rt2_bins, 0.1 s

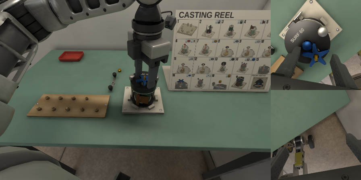R 400 -357 1075, 0 0 -100, 0 -100 0, 110. L 376 105 986, 0 0 -100, -63 -78 0, 58. Base. Head 22 45. Camera 115 30 1204, 65 26 -71, 37 -93 0

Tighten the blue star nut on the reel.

0 128 128 128 128 128 128 0 128 128 128 128 128 173 121 128 128 128 128 128
